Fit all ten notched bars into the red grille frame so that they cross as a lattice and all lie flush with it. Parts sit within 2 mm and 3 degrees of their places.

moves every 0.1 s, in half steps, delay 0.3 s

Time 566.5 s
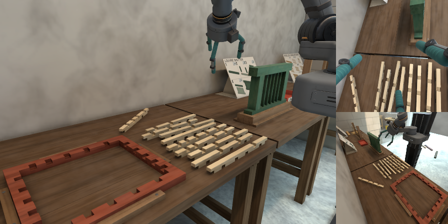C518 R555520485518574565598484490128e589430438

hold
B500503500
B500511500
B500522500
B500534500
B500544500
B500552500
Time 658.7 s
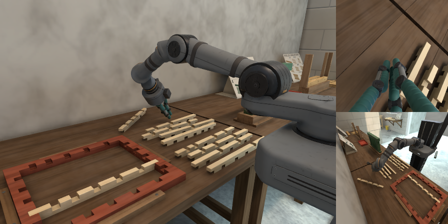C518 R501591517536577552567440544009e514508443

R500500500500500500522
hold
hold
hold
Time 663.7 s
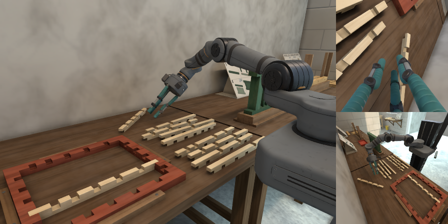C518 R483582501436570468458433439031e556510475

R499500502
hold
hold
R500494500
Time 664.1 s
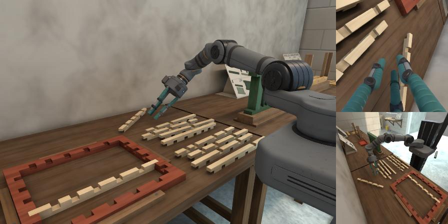C518 R483584501436570468458433439031e556511475

R500488500
R500480500
R500476500
R500472500
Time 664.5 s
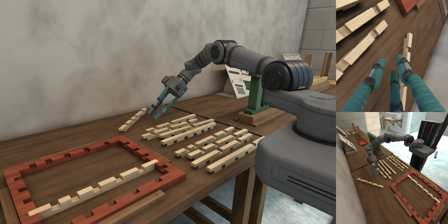C518 R483583501436570468458433439031e556511475

R500472500
R501480498
R500488500
R500494500
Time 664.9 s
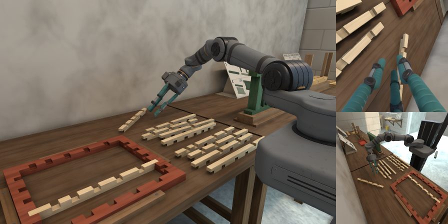C518 R483578501436570468458433439031e556508474

hold
hold
hold
B500504500
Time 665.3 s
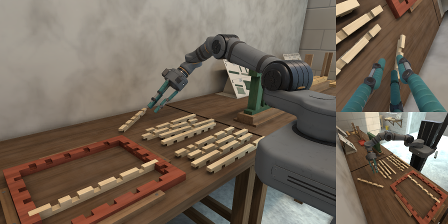C518 R483575501436570468458433439031e556506474

B500516500
B500530500
R494500495 B500537500
B500532500
B500517500
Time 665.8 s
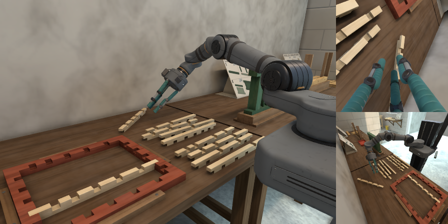C518 R482575500436569468458433439031e555507472

hold
R508500506499500502500
hold
hold
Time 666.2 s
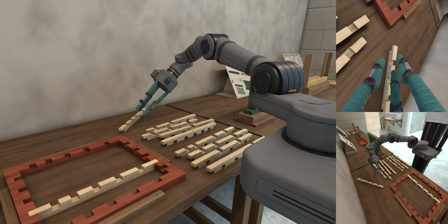C518 R471575490436570468458434438031e545506463

hold
hold
hold
hold
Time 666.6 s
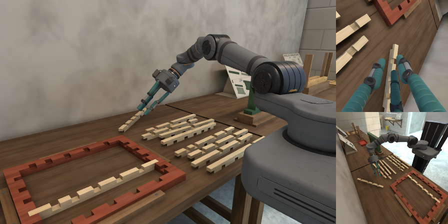C518 R472575491436570468458433439031e546507464

R497500500500504500500
R496500502500512500500
R495500503497522500500
R493498505496532499500
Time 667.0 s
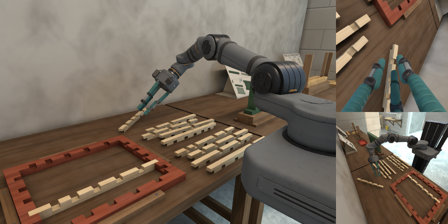C518 R472575491436570468458433439031e546507464

R489498507494544500500
R484498507494554500500
R484498510494562500500
R484500510494566500500
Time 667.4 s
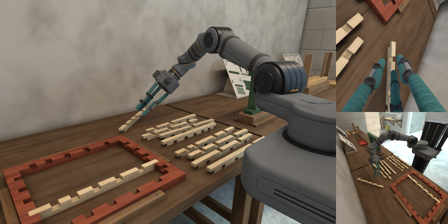C518 R471575492431569477449432447031e547499462

R485502511493566502500
R487502512493564502500
R488502511495558503500e475480458
R488502508496550502500e470486461
